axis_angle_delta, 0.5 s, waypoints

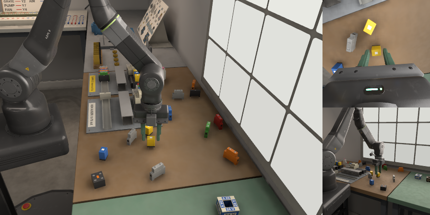R 437 -253 896, 0 0 -100, 91 -41 0, 40. Base. Camera 135 -936 1494, 37 76 -54, 90 -43 3

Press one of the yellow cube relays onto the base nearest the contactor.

position: 0.0 0.0 -1.8
base: 0.0 0.0 0.0
